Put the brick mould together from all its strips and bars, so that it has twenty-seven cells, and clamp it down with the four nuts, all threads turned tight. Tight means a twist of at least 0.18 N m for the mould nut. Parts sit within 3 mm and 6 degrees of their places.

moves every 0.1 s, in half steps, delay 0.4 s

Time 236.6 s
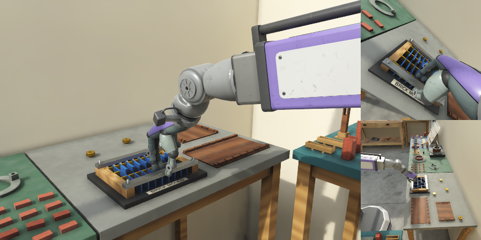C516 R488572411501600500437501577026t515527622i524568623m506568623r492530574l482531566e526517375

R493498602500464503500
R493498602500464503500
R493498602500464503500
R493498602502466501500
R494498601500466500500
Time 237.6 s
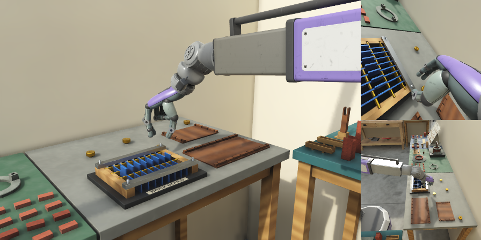C516 R485565454500600500407500536034t515523622i524572623m506573623r491531578l482532570e525512426

R503516500
R502506497502500501500
R501500498
hold
hold
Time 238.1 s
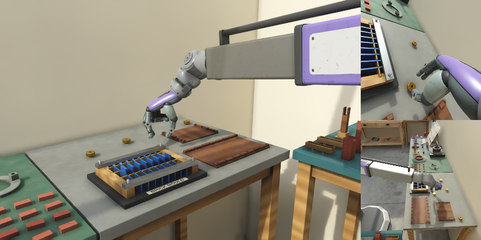C516 R483572469500600499402500519034t515523622i524572623m506573623r491531578l482532570e523518446

R503514500t500503500i500496500m500497500
R503532500t500504500i500495500m500494500
R503536500t500504500i500495500m500491500
R501528498t500504500i500495500m500496500
R501514498t500503500i500495500m500496500
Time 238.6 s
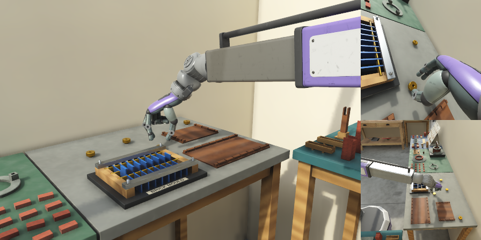C516 R483573469499600500402499519034t515523622i524572623m506573623r491531578l482532570e523519445

Rt500503500
R503498500t500499500i499499500m499500500
Rt500505498i499497499m500498499r500500498l501500499
Rt501511497i499494499m500495498r500499496l501499497
Rt501515495i499493498m500493497l502499496
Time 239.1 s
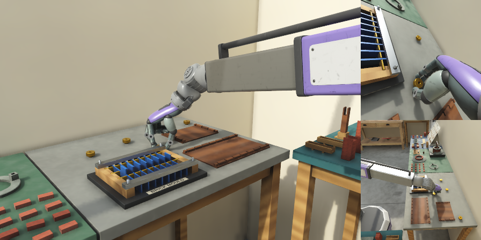C516 R483581469500600500402500519022t515528622i524565623m506565623r491531578l482532570e523526445

Rr500499496l502499496
R501494498t501514496i499492498m499493498r500499496l502500496
R501480498r500499496l501499496
R501462498r500499496l501499496
R503442500r500499496l501499496
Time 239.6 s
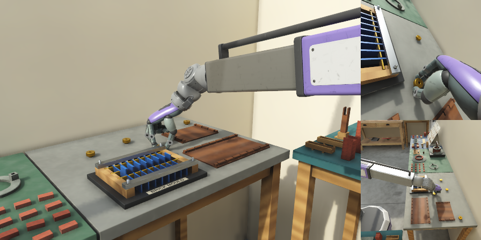C516 R483581469500600500402500519018t515530621i524563623m506563622r491531575l483531567e523526446

R503432500r500499496
R503440500r500499496
R501458498r500499496l500501499
R501476498
R501488498r500500496l500501499
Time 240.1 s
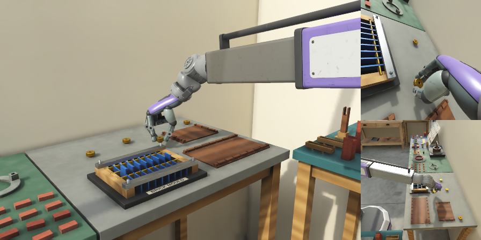C516 R483574469499600500402499519018t515530621i524563623m506563623r492529571l484530561e523520445

hold
hold
hold
R500498490500494500500
R498498479500486500500
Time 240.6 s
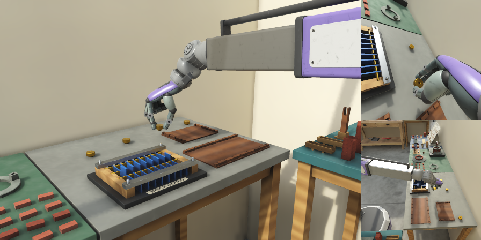C516 R483565469500600500402500519018t515530621i524563623m506563623r492528567l484531558e523512445

R496498465500478500500
R497498455500470500500
R494498448500464500500
R494498445500462500500
R492498444500462500500
R493496442497462500500
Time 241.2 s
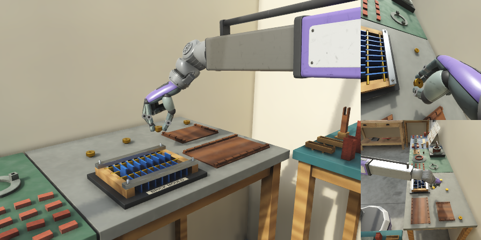C516 R482565465500600500401500510018t515530621i524563623m506563623r492528566l483531557e523512444

R493496442497462500500
R494498445500464500500
R492498444500462500500
R493498442500462500500
R494496445498462499500
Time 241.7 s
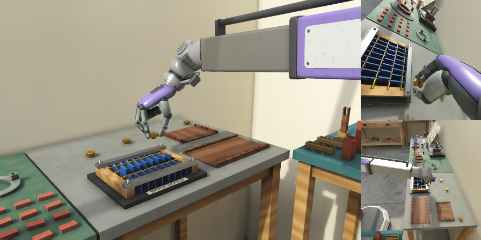C516 R480565450500600500404500474018t515530621i524563623m506563623r492528566l483531557e519512439

R494496445497462500500
R492498444499462502500
R493498442500462500500
R493498442498462499500
R495496444498462499500
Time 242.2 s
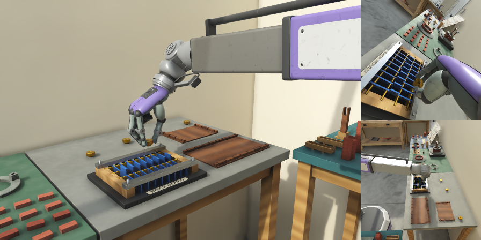C516 R478565435500600500418500443018t515530621i524563623m506563623r492528566l483531557e513512434

R494498445500462500500
R494498445500462500500
R493498442500462500500
R493496442498462499500
R492496444498462499500
